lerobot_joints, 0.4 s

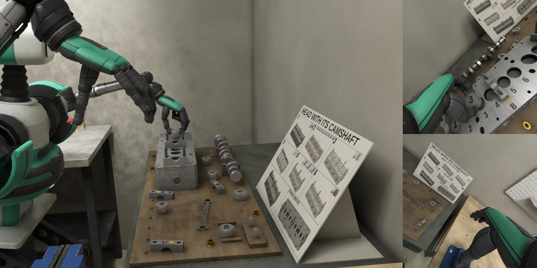R joints 138 84 -73 122 -79 106 -141, 350 -317 1215, 1 0 -100, 100 1 1, 96, tips 15 -12 123, 21 106 124, 4 106 125, -13 107 122, -28 104 102. L joints 113 104 -92 116 90 -65 4, 434 442 993, 0 0 -100, -99 15 0, 28, tips 15 -25 124, 24 -68 125, 6 -68 125, -10 -42 56, -22 -42 51. Torso joints 215. Base. Camera 465 -941 1341, 5 97 -26, 100 -6 -5
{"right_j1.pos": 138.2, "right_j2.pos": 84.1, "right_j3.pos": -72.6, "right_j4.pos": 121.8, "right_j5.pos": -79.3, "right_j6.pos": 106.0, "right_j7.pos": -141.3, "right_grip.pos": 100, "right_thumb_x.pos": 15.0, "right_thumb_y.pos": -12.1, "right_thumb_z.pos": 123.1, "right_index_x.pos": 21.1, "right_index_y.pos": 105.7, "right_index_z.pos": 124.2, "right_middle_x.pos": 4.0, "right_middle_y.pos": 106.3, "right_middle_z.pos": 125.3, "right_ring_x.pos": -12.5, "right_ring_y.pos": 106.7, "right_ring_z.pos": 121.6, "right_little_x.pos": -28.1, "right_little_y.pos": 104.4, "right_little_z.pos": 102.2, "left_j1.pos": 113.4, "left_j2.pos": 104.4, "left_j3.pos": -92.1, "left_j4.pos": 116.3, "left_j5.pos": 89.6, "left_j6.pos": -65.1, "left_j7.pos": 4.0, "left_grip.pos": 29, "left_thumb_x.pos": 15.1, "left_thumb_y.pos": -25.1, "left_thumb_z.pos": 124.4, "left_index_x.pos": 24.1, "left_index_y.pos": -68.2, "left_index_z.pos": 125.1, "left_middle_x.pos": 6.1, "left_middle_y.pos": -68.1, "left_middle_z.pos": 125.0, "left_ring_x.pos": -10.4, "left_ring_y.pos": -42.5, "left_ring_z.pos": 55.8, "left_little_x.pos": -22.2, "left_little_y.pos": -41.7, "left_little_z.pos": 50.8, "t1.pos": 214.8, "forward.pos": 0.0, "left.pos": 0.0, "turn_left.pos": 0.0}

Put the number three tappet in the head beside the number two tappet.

{"right_j1.pos": 138.1, "right_j2.pos": 84.2, "right_j3.pos": -72.7, "right_j4.pos": 121.9, "right_j5.pos": -79.3, "right_j6.pos": 105.8, "right_j7.pos": -141.3, "right_grip.pos": 100, "right_thumb_x.pos": 14.9, "right_thumb_y.pos": -12.0, "right_thumb_z.pos": 123.1, "right_index_x.pos": 21.1, "right_index_y.pos": 105.6, "right_index_z.pos": 124.3, "right_middle_x.pos": 3.9, "right_middle_y.pos": 106.3, "right_middle_z.pos": 125.3, "right_ring_x.pos": -12.6, "right_ring_y.pos": 106.7, "right_ring_z.pos": 121.6, "right_little_x.pos": -28.2, "right_little_y.pos": 104.3, "right_little_z.pos": 102.2, "left_j1.pos": 113.9, "left_j2.pos": 104.6, "left_j3.pos": -93.7, "left_j4.pos": 116.6, "left_j5.pos": 88.8, "left_j6.pos": -64.3, "left_j7.pos": 4.1, "left_grip.pos": 14, "left_thumb_x.pos": 16.0, "left_thumb_y.pos": -40.3, "left_thumb_z.pos": 120.4, "left_index_x.pos": 23.3, "left_index_y.pos": -62.5, "left_index_z.pos": 123.6, "left_middle_x.pos": 6.0, "left_middle_y.pos": -61.0, "left_middle_z.pos": 122.5, "left_ring_x.pos": -10.2, "left_ring_y.pos": -42.3, "left_ring_z.pos": 56.1, "left_little_x.pos": -21.8, "left_little_y.pos": -41.7, "left_little_z.pos": 50.6, "t1.pos": 215.5, "forward.pos": 0.2, "left.pos": 0.0, "turn_left.pos": 0.0}
